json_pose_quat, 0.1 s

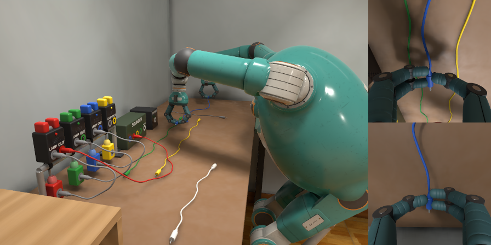R 468 -668 47, 0 -15 -99, 100 8 -1, 3, tips 0 -11 130, 12 8 130, -12 10 131. L 504 -126 33, 2 14 -99, -100 9 -1, 3, tips 0 11 129, 12 -9 129, -12 -9 131. Base. Camera 136 1068 414, 26 -92 -29, -96 -27 0
{"right": {"position": [0.468, -0.668, 0.047], "rotation": [0.053, 0.677, 0.732, -0.056], "gripper": 0.003, "thumb": [0.000, -0.011, 0.130], "index": [0.012, 0.008, 0.130], "middle": [-0.012, 0.010, 0.131]}, "left": {"position": [0.504, -0.126, 0.033], "rotation": [0.056, -0.673, 0.736, 0.046], "gripper": 0.003, "thumb": [0.000, 0.011, 0.129], "index": [0.012, -0.009, 0.129], "middle": [-0.012, -0.009, 0.131]}, "base": [0.000, 0.000, 0.000]}

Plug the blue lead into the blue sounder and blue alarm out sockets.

{"right": {"position": [0.466, -0.611, 0.052], "rotation": [0.045, 0.626, 0.776, -0.057], "gripper": 0.000, "thumb": [0.000, 0.005, 0.118], "index": [0.012, -0.004, 0.123], "middle": [-0.012, -0.005, 0.122]}, "left": {"position": [0.499, -0.104, 0.050], "rotation": [0.058, -0.627, 0.775, 0.043], "gripper": 0.000, "thumb": [0.000, -0.004, 0.119], "index": [0.012, 0.002, 0.123], "middle": [-0.012, 0.005, 0.123]}}
